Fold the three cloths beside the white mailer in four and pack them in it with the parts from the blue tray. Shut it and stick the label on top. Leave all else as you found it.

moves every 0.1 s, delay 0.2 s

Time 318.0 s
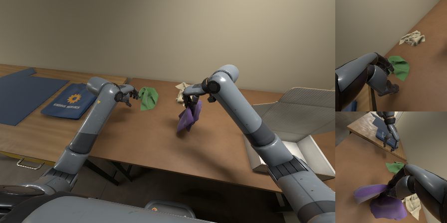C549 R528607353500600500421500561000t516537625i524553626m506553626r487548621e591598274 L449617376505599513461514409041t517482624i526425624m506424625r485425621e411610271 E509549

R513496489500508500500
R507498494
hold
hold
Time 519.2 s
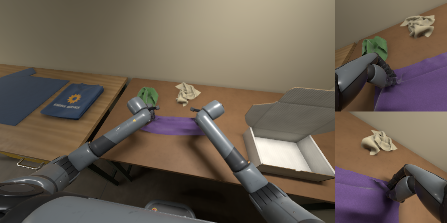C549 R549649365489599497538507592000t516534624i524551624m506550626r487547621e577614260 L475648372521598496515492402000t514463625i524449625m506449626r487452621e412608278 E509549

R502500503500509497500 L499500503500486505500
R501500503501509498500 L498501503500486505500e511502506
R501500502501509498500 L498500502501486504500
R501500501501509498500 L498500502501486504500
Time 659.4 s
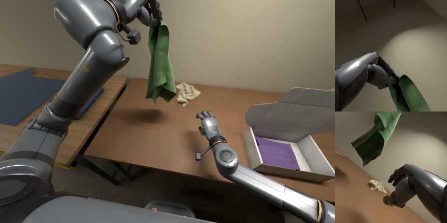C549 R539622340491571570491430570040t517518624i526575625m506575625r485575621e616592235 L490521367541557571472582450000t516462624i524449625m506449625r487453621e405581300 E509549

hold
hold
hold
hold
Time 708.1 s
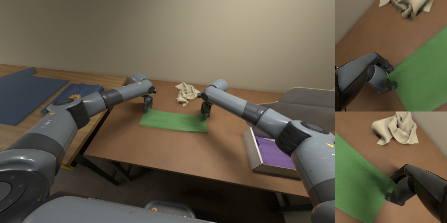C549 R557648370498587450505550587023t517527623i525567625m506567625r486566621e591574291 L465648388489588454480453414022t517473623i525434625m506434624r486434621e421574312 E509549

R501497503 L500497503501501500500e501495502
R503494507502500500500 L500494507502501499500
R504489510503500500500 L499490509504500499500
R505486510504499500500 L498487509505500498500
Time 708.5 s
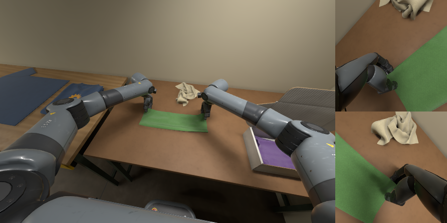C549 R557648371498587450505550587023t517527623i525566625m506567625r486566621e590574291 L465647389489589455480454414022t517473623i525434625m506434624r486434621e421572313 E509549

R503483505507496501500 L496484505507501498500
R501483500510492501500e521493489 L494483501509501498500
R499482497512490501500e524492486 L494482499511502497500
R498481496512490501500 L493482498511502497500
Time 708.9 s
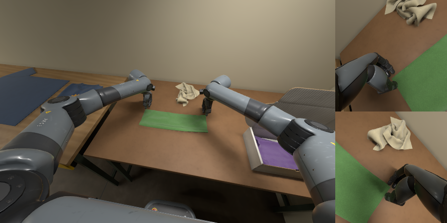C549 R559642375499591458501542591023t517527623i525566625m506567625r486566621e595571289 L463642392491593463478462410022t517473623i525434625m506434624r486434621e415570311 E509549

R497480496511490501500 L492481498510502497500
R496480497511490501500 L491482498509502497500
R495484496509492501500 L493484499508501497500
R496488496506495501500 L495489498506501498500
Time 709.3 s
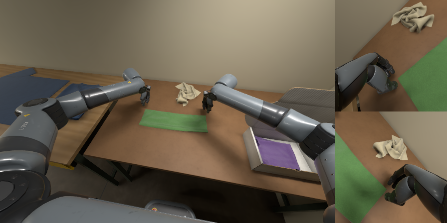C549 R558634374503597475486525596023t517527623i525566625m506567625r486566621e604569283 L460634393494598479474478406022t517473623i525434625m506434624r486434621e404568305 E509549

R498494498503497500500 L497493499
hold
hold
hold
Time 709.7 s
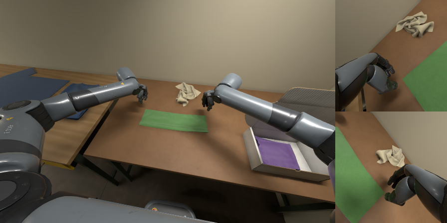C549 R557629373504599483479517596023t517527623i525566625m506567625r486566621e607568281 L458629392496599487472486405022t517473623i525434625m506434624r486434621e401567303 E509549

hold
hold
R500499499
hold
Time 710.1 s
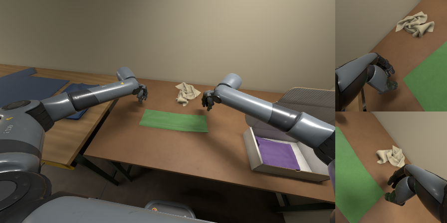C549 R557629373504598483479517596023t517527623i525566625m506567625r486566621e607568281 L459629392496599486472486405022t517473623i525434625m506434624r486434621e401567303 E509549

hold
L500500499
L500500499
hold
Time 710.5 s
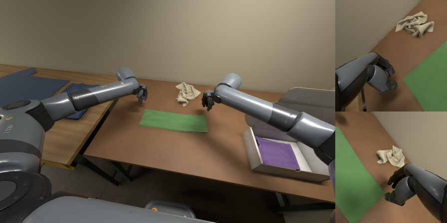C549 R557629373504598483479518596023t517527623i525566625m506567625r486566621e607568281 L459630392496599486472485405022t517473623i525434625m506434624r486434621e401567303 E509549

R498500499500498500500t500494500i501506500m500506500r499506500 L499500500t500506500i501494500m500494500r499494500
R494500499501495501500t500488500i501511500m500511500r499510500 L498500500501500500500t500509500i501491500m500491500r499491500
R488500498502490501500i501510500m500510500r499510500 L496499500502500499500
R484501497502485501500r499507500 L495498499502501499500
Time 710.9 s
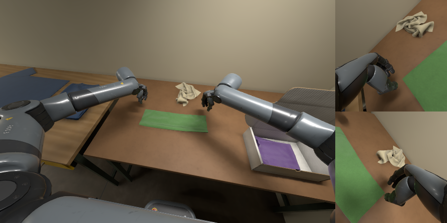C549 R555629373504599484474516595038t517520623i526574625m506574625r485574621e607568281 L458630392496599487472486405035t517479623i526427625m506427625r485427621e400567302 E509549

R480502496502483501500 L493497499502501499500i500499500
R479503496502482501500 L492498499503501499500
R478504497502482501500 L493498499503501499500
R478505497502482502500 L493498498503500499500
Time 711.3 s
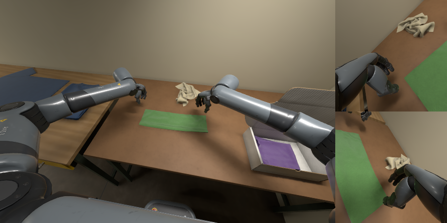C549 R547631372506599488450513585046t517515623i526578625m506578625r485578621e605569282 L455629392497600491470491405040t517481623i526425625m506425625r485425621e398566300 E509549

R477505496503482502500 L493497498502500499500
R477505496503482501500 L493497497502501499500
R476506496502482501500 L493497498503501499500
R475507496502483502500 L493498497503501499500
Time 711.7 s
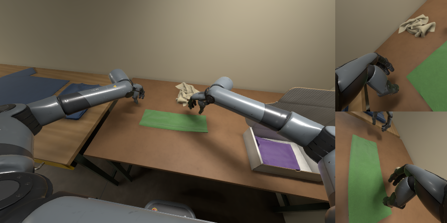C549 R538633370506600493431509572046t517515623i526578625m506578625r485578621e602571284 L453628391498600494470494405040t517481623i526425625m506425625r485425621e394565297 E509549

R475507496502483502500e488503509 L493498497502501499500
R474508496501482502500e486502510 L493497496502501499500
R473510497501482502500 L493497495503501499500
R473513496501482502500 L492497495503501499500
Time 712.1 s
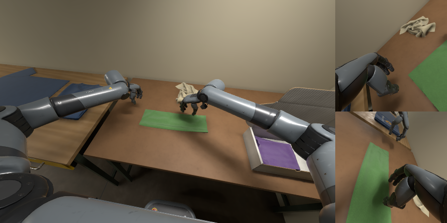C549 R525637369504600497412505548046t517515623i526578625m506578625r485578621e597572288 L449626390500600499468499405040t517481623i526425625m506425625r485425621e391564294 E509549

R472514496501482502500 L492496494503501499500
R471516496501482502500 L492497493503501499500e491492490
R473515497501484501500 L493498493502501499500e492492491
R479512497501488501500 L495498495502501499500
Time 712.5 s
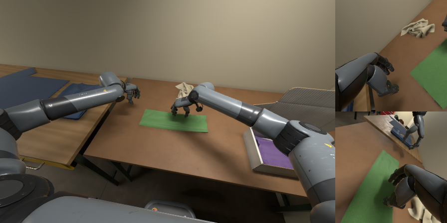C549 R513643367502600499403502522046t517515623i526578625m506578625r485578621e587576293 L446625387501600503467504406040t517481623i526425625m506425625r485425621e387562290 E509549

R487507498500493501500 L498498497
R495503499500497500500
hold
hold
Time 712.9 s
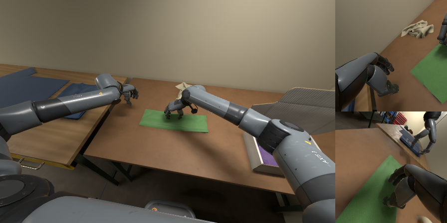C549 R508646366501600500401501513046t517515623i526578625m506578625r485578621e580578295 L445624386502600505466505406040t517481623i526425625m506425625r485425621e386560288 E509549

hold
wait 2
L499500500
hold
hold
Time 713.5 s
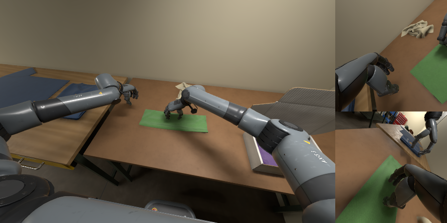C549 R508646366502600500401502513046t517515623i526578625m506578625r485578621e580578295 L445624386502600505466505406040t517481623i526425625m506425625r485425621e386560288 E509549

L500500500
hold
R500501500
R500507500
R500512500500500501500
R500509500
hold
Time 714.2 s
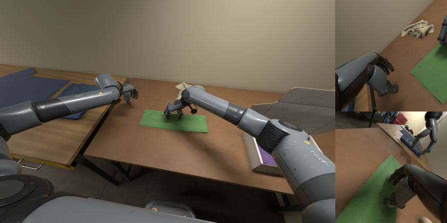C549 R508648366501600500401501513046t517515623i526578625m506578625r485578621e579579295 L445625386502600505466505406040t517481623i526425625m506425625r485425621e386560288 E509549

hold
hold
R501501500 L500500500
R501502500
R500503500
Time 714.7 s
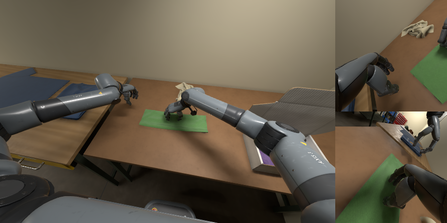C549 R509649366501600500401501513046t517515623i526578625m506578625r485578621e579580294 L445625386502600505466505406040t517481623i526425625m506425625r485425621e386560288 E509549

R500504500
R500504500
R500504500
R500504500
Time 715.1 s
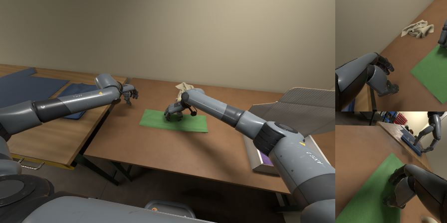C549 R508651367501600500401501513046t517515623i526578625m506578625r485578621e579580294 L445625386502600505466505406040t517481623i526425625m506425625r485425621e386560288 E509549

R500504500
R501505499
R500500500
Rm500501500
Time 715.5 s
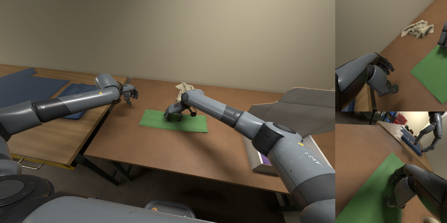C549 R508652367500600500401500513046t517515623i526577625m506578625r485578621e578581295 L445624387502600505466505406040t517481623i526425625m506425625r485425621e386560288 E509549

hold
hold
hold
hold
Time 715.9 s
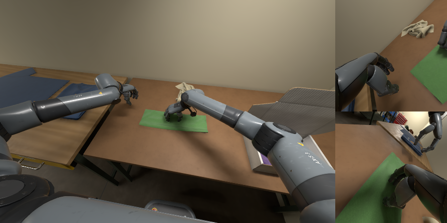C549 R508652367501600500401501513046t517515623i526578625m506578624r485578621e578581294 L445625386502600505466505406040t517481623i526425625m506425625r485425621e386560288 E509549

Rt500503500i500497500m500497500r500496500
R501501499t500505500i500495500m500495500r500495500
R501503499r501494500
R501504500t500504500i500495500m500495500r501494500
Rt500504500i500495500m500495500r501494500
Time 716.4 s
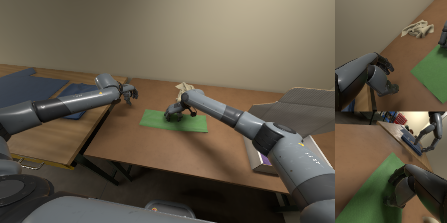C549 R508652367500600500401500513039t517518623i526574625m506574624r485574621e578581294 L445625386502600505466505406040t517481623i526425625m506425625r485425621e386560288 E509549

Rm500495500r501494500
Rt500504500i500495500m500495500r501494500
Rt500505500i500495500m500495500r501494499
Ri500495500m500495500r501494499
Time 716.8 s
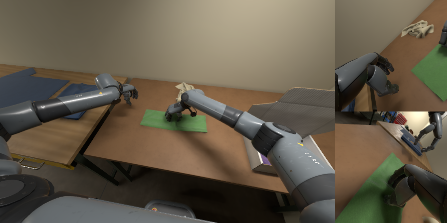C549 R508652367500600500401500513032t517520624i526570625m506568624r486566621e578581295 L445625387502600505466505406040t517481623i526425625m506425625r485425621e386560288 E509549

Rt500505500i500495500m500495500r501494500
Rt500506500i500495500m500495500
Ri500495500m500495500r500495500
Rt500506500i500495500m500495500r500494500
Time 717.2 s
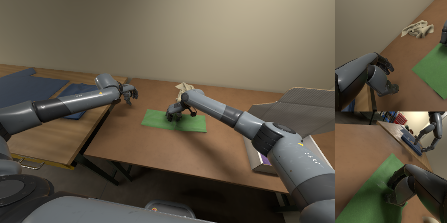C549 R508652367501600500401501513021t516525624i525563625m506562625r486558621e578581295 L445624387502600505466505406040t517481623i526425625m506425625r485425621e386560288 E509549

Rt501506500i499495500m500495500r500494500
Rt501507500i499494500m500495500r500495500
Rt501507500i499494500m500495500r501494500
Rt500508500i499494500m500494500
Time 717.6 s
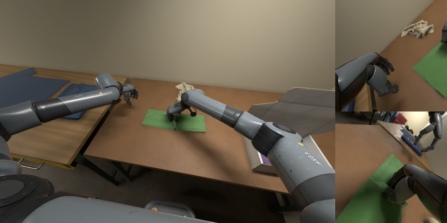C549 R508652367501600500401501513011t516530624i524558625m506556625r487551621e578581295 L445624387502600505466505406040t517481623i526425625m506425625r485425621e386560288 E509549

Rt500503499i499492499m500494500
Ri499491498m500494499
R501504500t501511498i499493498m500498499
Rt502518496i499493497m500498498
